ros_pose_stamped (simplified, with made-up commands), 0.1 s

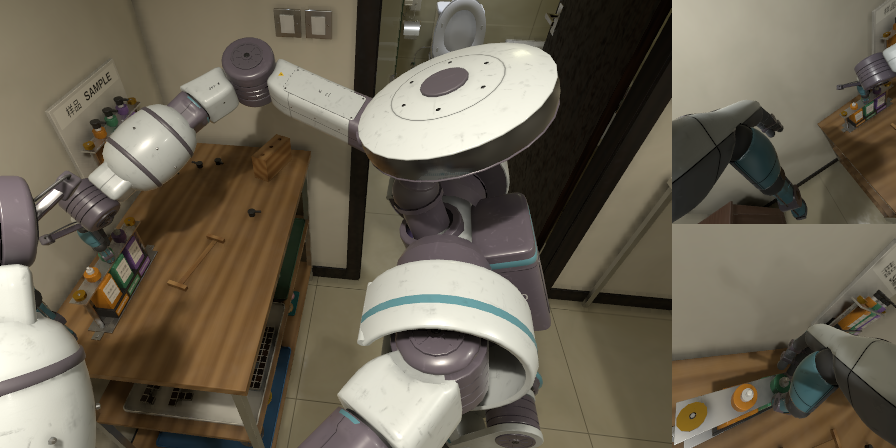R 864 -64 980, -1 0 -100, 78 -62 0, 43, tips 21 26 153, 34 89 155, 9 90 155. L 608 307 1306, 0 0 -100, -100 0 0, 119, tips 21 14 152, 30 -130 154, 6 -130 154. Base. Camera 157 497 1761, 14 -70 -70, -98 -20 1
right_pose: {position: {x: 0.8637, y: -0.0637, z: 0.9801}, orientation: {x: 0.901, y: 0.434, z: -0.004, w: 0.001}}
right_gripper: {position: 0.0427}
right_thumb: {thumb_x: 0.0210, thumb_y: 0.0264, thumb_z: 0.1532}
right_index: {index_x: 0.0341, index_y: 0.0893, index_z: 0.1549}
right_middle: {middle_x: 0.0093, middle_y: 0.0896, middle_z: 0.1548}
left_pose: {position: {x: 0.6075, y: 0.3072, z: 1.3063}, orientation: {x: -0.708, y: 0.706, z: -0.002, w: 0.000}}
left_gripper: {position: 0.1190}
left_thumb: {thumb_x: 0.0215, thumb_y: 0.0137, thumb_z: 0.1519}
left_index: {index_x: 0.0299, index_y: -0.1296, index_z: 0.1536}
left_middle: {middle_x: 0.0058, middle_y: -0.1301, middle_z: 0.1545}
base: {forward: 0.0000, left: 0.0000, turn_left: 0.000}

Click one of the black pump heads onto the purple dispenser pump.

right_pose: {position: {x: 0.8638, y: -0.0637, z: 0.9839}, orientation: {x: 0.901, y: 0.434, z: -0.005, w: 0.001}}
right_gripper: {position: 0.0423}
right_thumb: {thumb_x: 0.0217, thumb_y: 0.0260, thumb_z: 0.1535}
right_index: {index_x: 0.0341, index_y: 0.0890, index_z: 0.1550}
right_middle: {middle_x: 0.0093, middle_y: 0.0903, middle_z: 0.1545}
left_pose: {position: {x: 0.6076, y: 0.3070, z: 1.3066}, orientation: {x: -0.708, y: 0.706, z: -0.002, w: 0.000}}
